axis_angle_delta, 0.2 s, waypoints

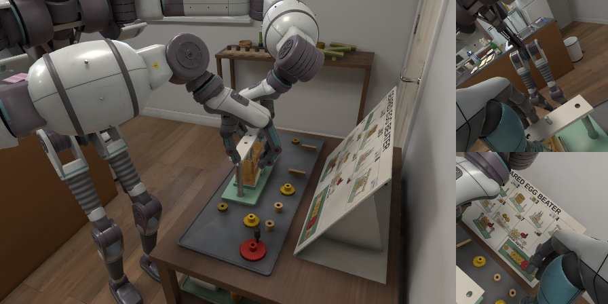R 718 50 208, 0 0 -100, 86 51 0, 38, tips 21 29 153, 34 87 155, 9 87 154. L 596 207 160, -4 -3 -100, 93 36 -4, 30, tips 22 -33 153, 33 -83 155, 9 -83 155. Base. Camera 1102 -402 605, -59 60 -54, 74 67 -6

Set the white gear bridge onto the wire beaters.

right position: 0.0 0.0 0.0; gripper: 3.8; thumb: 0.0 -0.1 0.0; index: 0.0 0.0 0.0; middle: 0.1 0.0 0.0
left position: 0.0 0.0 -0.5; rotation: -0.05 -0.97 0.24 0.1; gripper: 1.5; thumb: 0.2 -2.3 -0.7; index: -0.1 1.2 -0.3; middle: -0.1 1.1 -0.4
base: 0.0 0.0 0.0
